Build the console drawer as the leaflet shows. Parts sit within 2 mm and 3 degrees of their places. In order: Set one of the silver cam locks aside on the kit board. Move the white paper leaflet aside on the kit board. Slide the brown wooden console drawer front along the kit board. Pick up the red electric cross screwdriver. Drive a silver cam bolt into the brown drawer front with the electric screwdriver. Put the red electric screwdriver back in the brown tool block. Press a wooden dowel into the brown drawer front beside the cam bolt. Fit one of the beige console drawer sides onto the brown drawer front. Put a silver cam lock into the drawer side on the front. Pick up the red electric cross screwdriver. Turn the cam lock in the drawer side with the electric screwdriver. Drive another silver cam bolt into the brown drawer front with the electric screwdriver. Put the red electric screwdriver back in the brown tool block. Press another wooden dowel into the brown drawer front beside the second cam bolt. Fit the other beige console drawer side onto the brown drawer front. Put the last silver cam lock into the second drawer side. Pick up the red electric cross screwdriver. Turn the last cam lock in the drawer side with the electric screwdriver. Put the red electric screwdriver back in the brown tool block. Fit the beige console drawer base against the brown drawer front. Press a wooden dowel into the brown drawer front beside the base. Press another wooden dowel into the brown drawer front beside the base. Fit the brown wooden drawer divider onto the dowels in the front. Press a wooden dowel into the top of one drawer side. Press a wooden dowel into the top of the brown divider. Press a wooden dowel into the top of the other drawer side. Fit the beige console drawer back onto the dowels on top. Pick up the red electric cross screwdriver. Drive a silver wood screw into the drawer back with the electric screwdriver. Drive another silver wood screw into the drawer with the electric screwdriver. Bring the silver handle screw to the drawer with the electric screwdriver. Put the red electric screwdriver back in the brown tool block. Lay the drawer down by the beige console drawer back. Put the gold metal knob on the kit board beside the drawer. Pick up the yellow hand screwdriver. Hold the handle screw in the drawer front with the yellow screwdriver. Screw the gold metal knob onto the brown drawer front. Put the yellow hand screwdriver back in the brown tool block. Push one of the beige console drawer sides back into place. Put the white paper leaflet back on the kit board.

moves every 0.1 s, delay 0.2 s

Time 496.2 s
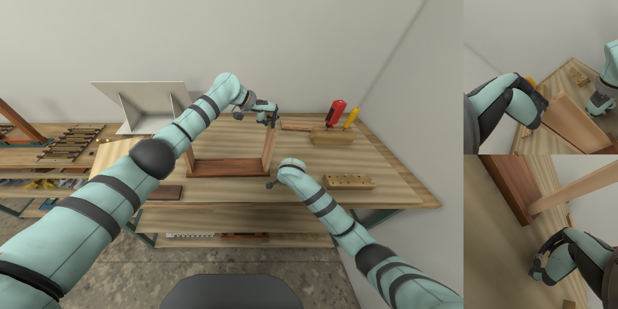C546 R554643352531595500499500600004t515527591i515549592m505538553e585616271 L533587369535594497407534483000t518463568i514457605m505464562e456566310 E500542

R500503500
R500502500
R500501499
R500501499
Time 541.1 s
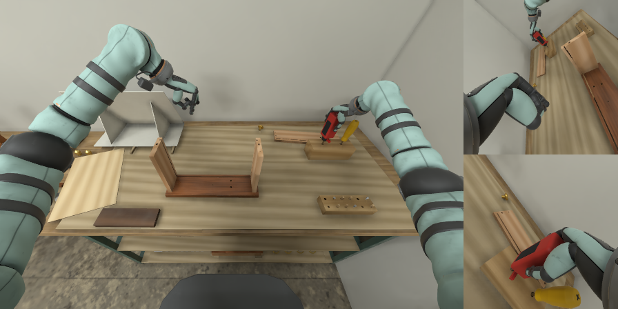C546 R601602389501600499483501599035t513515604i518563605m504564605e599574296 L465571365498600499410498458000t518463568i514460605m505464562e406558305 E500542

hold
hold
hold
hold
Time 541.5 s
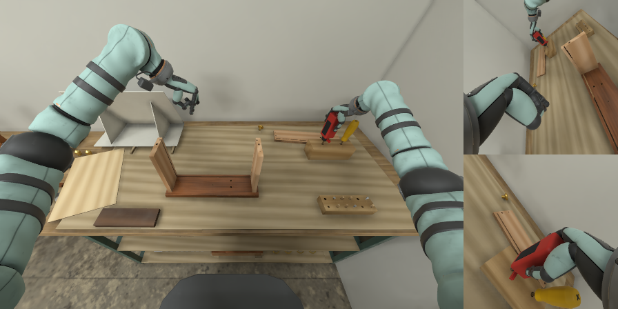C546 R601602389501600499483501599035t513515604i518563605m504564605e599574296 L465571365498600499410498458000t518463568i514460605m505464562e406558305 E500542

hold
R499486499 L505506495499495495500
R499471499 L511514490498489490500
R499459498 L512516488497487488500
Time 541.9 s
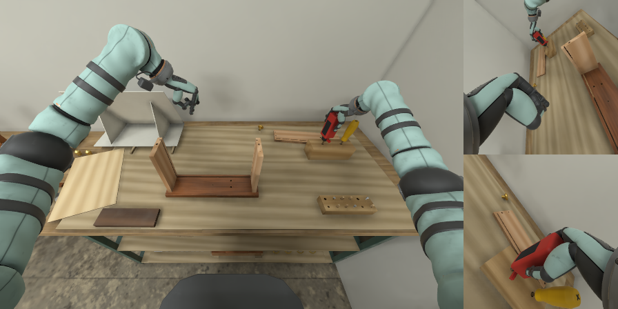C546 R601600389501600499483501599035t513515604i518563605m504564605e599573296 L466572365501600498411500455000t518463568i514460605m505464562e404560304 E500542

R498454497 L512517487497487487500
R497459494499502502500 L512517487497486487500
R496470492497504505500 L512517487497486487500
R494488488495506509500 L513518488497487487500
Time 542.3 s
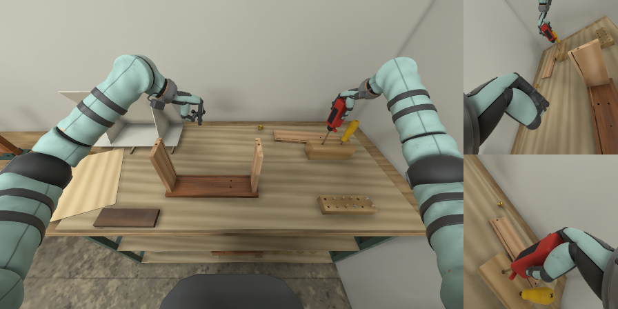C546 R601585389501600499483502599035t513515604i518563605m504563605e599566298 L472579360518598496421512439000t518463568i514460605m505464562e401567300 E500542

R493504484493508512500 L514518488497487487500
R492512482492509514500 L514518488497487488500
R492513481492509514500 L513518488497487488500
R492513481492509514500 L513518487497487487500
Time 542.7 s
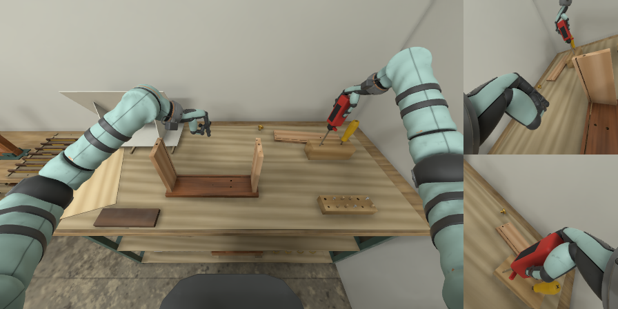C546 R597584382483598489494510599035t513515604i518563605m504563605e602566296 L480588355539592498441523422000t518463568i514460605m505464562e397582293 E500542

R491514481492509514500 L513518487498487487500e508535483
R491514481492509514500t507545477 L513518487498487488500e512537482
R491514481492509514500 L514518487497487488500
R492514481492509514500 L514518487497487488500
